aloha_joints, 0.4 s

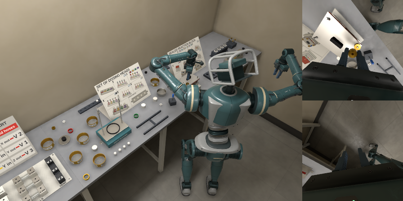R joints 104 71 -87 77 91 -106 85, 455 -504 1022, 0 0 -100, -98 -20 0, 33. L joints 125 49 -111 115 -67 87 139, 392 198 1016, -1 0 -100, -98 20 0, 25. Torso joints 340. Base. Camera -971 407 2094, 71 5 -71, 7 -100 0
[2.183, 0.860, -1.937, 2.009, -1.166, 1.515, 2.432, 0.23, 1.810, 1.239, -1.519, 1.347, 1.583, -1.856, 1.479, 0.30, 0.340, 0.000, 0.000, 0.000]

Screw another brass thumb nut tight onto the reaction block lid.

[2.073, 0.645, -1.961, 1.653, -1.183, 1.464, 2.372, 0.16, 1.808, 1.239, -1.520, 1.347, 1.584, -1.854, 1.479, 0.30, 0.341, 0.000, 0.000, 0.000]
